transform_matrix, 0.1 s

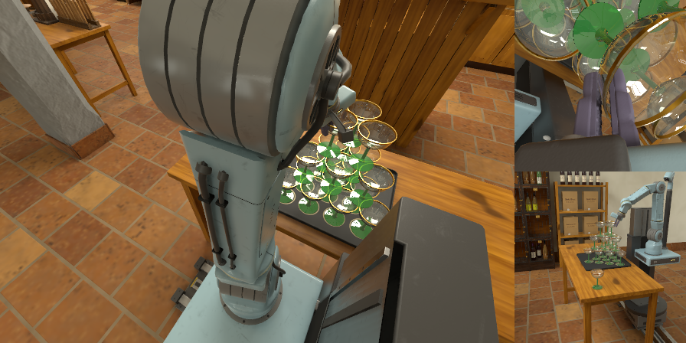R 36 -370 334, -19 -35 -92, -46 -80 40, 7. Base. Camera -23 117 706, 31 -57 -76, -88 -48 0
matrix: 0.870 -0.456 -0.189 0.036 -0.494 -0.796 -0.350 -0.370 0.009 0.398 -0.917 0.334; gripper: 0.007
base: 0.000 0.000 0.000

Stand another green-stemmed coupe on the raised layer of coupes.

matrix: 0.869 -0.456 -0.190 0.036 -0.494 -0.795 -0.352 -0.370 0.009 0.400 -0.916 0.329; gripper: 0.000
